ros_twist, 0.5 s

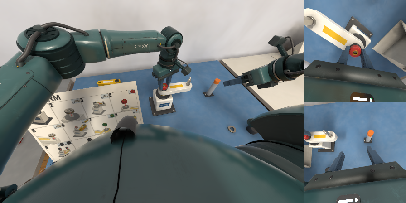R 341 -410 237, 57 11 -81, 20 -98 1, 69. L 436 -143 169, 1 0 -100, -39 92 -1, 34. Base. Head -12 54. Camera 101 -15 528, 57 -12 -81, -20 -98 0

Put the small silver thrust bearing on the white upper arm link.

right_twist: {linear: {x: -0.005, y: -0.005, z: -0.010}, angular: {x: 0.00, y: 0.00, z: -0.01}}
right_gripper: {position: 0.069}
left_twist: {linear: {x: 0.000, y: 0.000, z: 0.013}, angular: {x: 0.00, y: 0.00, z: 0.01}}
left_gripper: {position: 0.050}
cmd_vel: {linear: {x: 0.000, y: 0.000}, angular: {z: 0.000}}
head: {pan: 0.00, tilt: 0.00}
